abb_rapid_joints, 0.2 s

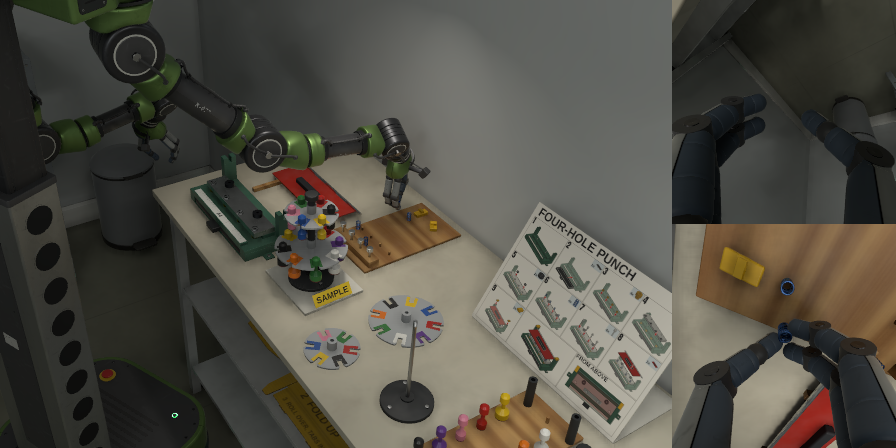R joints 30 37 48 28 -55 135, 670 -508 851, 0 1 -100, -99 -10 0, 2, tips 0 -10 145, 12 12 147, -12 6 146. L joints -17 2 96 -35 -106 -48, 506 167 830, 34 0 -94, -41 90 -15, 32, tips 0 25 145, 12 -24 147, -12 -24 146. Torso joints 675. Base. Camera -893 -1330 2038, 68 44 -58, 56 -83 2
T_ROB_R: MoveAbsJ [29.7,37.2,48.3,27.6,-54.5,134.6], vmax, fine, tool0;
T_ROB_R: g_MoveTo 1.5;
T_ROB_R: Set_thumb [0.0,-9.7,145.1];
T_ROB_R: Set_index [11.5,12.1,147.1];
T_ROB_R: Set_middle [-11.5,5.7,145.9];
T_ROB_L: MoveAbsJ [-17.2,1.7,95.9,-35.1,-106.1,-47.9], vmax, fine, tool0;
T_ROB_L: g_MoveTo 31.7;
T_ROB_L: Set_thumb [0.0,24.7,145.4];
T_ROB_L: Set_index [11.5,-24.0,146.6];
T_ROB_L: Set_middle [-11.5,-24.3,146.1];
Set_torso [675.1];
Set_base [0.0,0.0,0.0];

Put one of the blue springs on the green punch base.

T_ROB_R: MoveAbsJ [27.9,28.6,66.2,25.2,-67.0,144.6], vmax, fine, tool0;
T_ROB_R: g_MoveTo 0.0;
T_ROB_R: Set_thumb [0.0,-5.9,143.8];
T_ROB_R: Set_index [11.5,5.6,144.8];
T_ROB_R: Set_middle [-11.5,6.1,145.9];
T_ROB_L: MoveAbsJ [-17.2,1.7,96.0,-35.1,-106.0,-47.9], vmax, fine, tool0;
T_ROB_L: Set_thumb [0.0,25.3,145.3];
T_ROB_L: Set_index [11.5,-23.2,146.4];
T_ROB_L: Set_middle [-11.5,-24.7,146.1];
Set_base [0.1,0.1,0.0];
